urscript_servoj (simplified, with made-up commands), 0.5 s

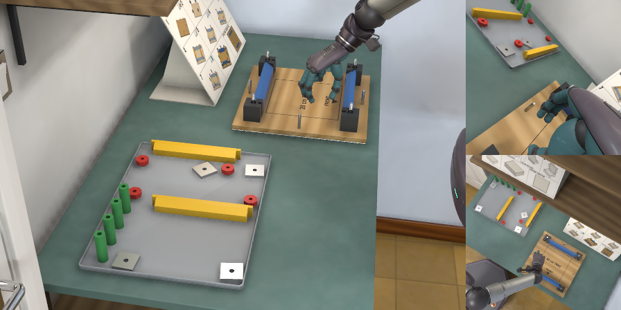R joints 74 51 25 86 26 43 -98, 438 -366 899, 0 4 -100, 93 37 1, 41, tips 15 19 124, 23 74 125, 7 75 126, -10 40 66, -21 39 60. Torso joints 702. Base. Camera 391 1155 1755, 15 -81 -57, -98 -18 0
servoj([1.2924, 0.8946, 0.4429, 1.5035, 0.4602, 0.7577, -1.7174])
rq_move(147)
set_thumb([0.015, 0.019, 0.124])
set_index([0.023, 0.074, 0.125])
set_middle([0.007, 0.075, 0.126])
set_ring([-0.010, 0.040, 0.066])
set_little([-0.021, 0.039, 0.060])
set_torso([0.702])
set_base([0.000, 0.000, 0.0000])

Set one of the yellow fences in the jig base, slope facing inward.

servoj([1.0915, 0.8867, 0.5243, 1.5609, 0.3685, 0.7667, -1.7569])
set_middle([0.006, 0.075, 0.126])
set_base([0.000, 0.000, 0.0001])
